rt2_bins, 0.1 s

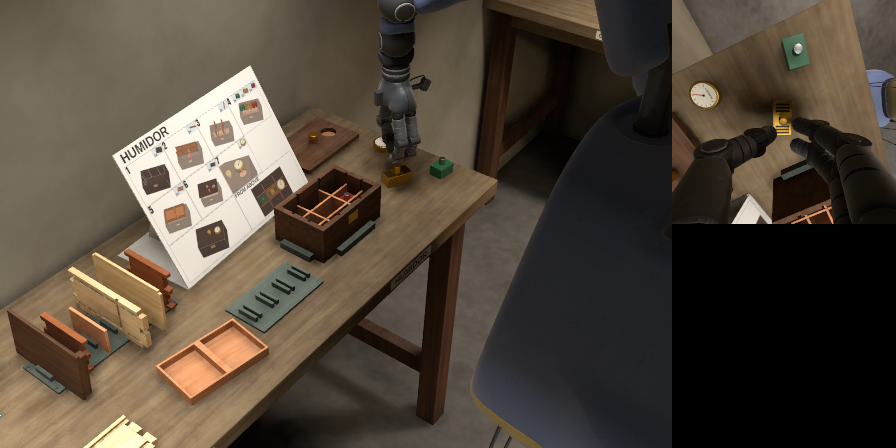R 741 -323 89, -6 2 -100, -93 35 7, 18, tips 0 -21 177, 15 20 178, -15 20 178. Base. Camera -328 948 1175, 55 -56 -62, -71 -70 0

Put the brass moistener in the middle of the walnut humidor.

0 128 128 126 128 128 129 225 128 128 128 128 128 128 128 128 128 128 128 128
